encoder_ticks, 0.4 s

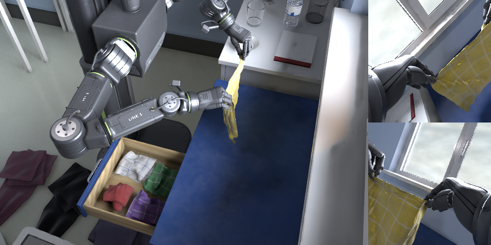R joints 131 94 -131 140 28 -17 82, 458 -204 381, 50 57 -65, 73 12 67, 0, tips 11 39 104, 18 41 105, 2 38 105, -10 38 102, -24 39 92. L joints 111 33 -91 129 59 -79 89, 457 6 384, 24 -11 -97, -94 23 -26, 0, tips 15 -38 105, 18 -46 107, 6 -40 106, -10 -38 102, -23 -40 92. Torso joints 566. Base. Camera 606 -992 1217, -23 60 -77, 95 32 -3
3537,3119,555,3643,2364,1852,2975,0,11,39,104,18,41,105,2,38,105,-10,38,102,-24,39,92,3314,2425,1012,3514,2715,1151,3056,0,15,-38,105,18,-46,107,6,-40,106,-10,-38,102,-23,-40,92,566,0,0,2048

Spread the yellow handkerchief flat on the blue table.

3536,3120,555,3642,2365,1852,2975,0,15,58,95,16,29,100,4,33,102,-10,38,102,-24,40,92,3314,2425,1011,3514,2716,1151,3056,0,15,-62,95,16,-29,99,4,-32,102,-10,-38,102,-23,-41,92,566,0,0,2048
